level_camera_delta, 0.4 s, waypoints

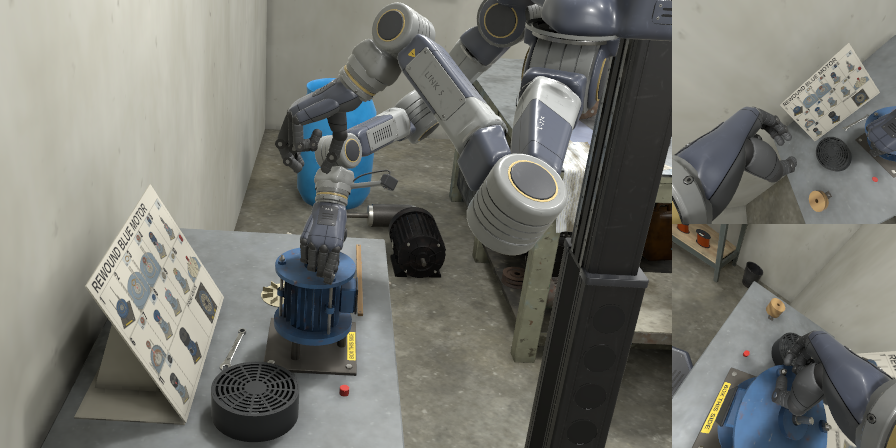R 29 707 1256, 0 100 0, -17 0 -99, 9, tips 18 30 106, 18 64 108, 6 44 74, -10 40 66, -22 39 59. L -13 418 1090, -3 100 -1, 99 2 -12, 26, tips 15 -27 124, 24 -67 125, 7 -67 125, -10 -40 66, -21 -39 59. Base. Camera 898, 2 43 90, 100 -5 0

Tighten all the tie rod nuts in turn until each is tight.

R500500500500500500491t500505500i501491500m500500500r500500500l501500499 L500500500500500500501i500500499m500500500r500500500l500500500 B500500500
